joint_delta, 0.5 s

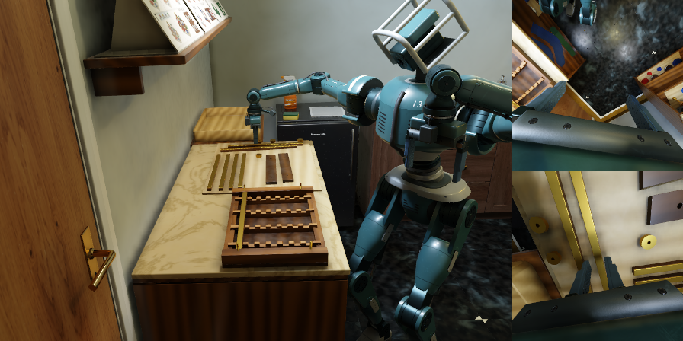R joints 86 114 -98 71 95 -79 -7, 146 -739 57, 0 -1 -100, 60 80 0, 26. L joints 122 57 -94 102 -68 108 -132, 410 281 300, -1 0 -100, 0 100 0, 110. Torso joints 378. Base. Camera 1290 759 708, -56 -73 -39, -78 62 -4

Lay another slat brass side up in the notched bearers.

R506508431517517563497500 B500500500
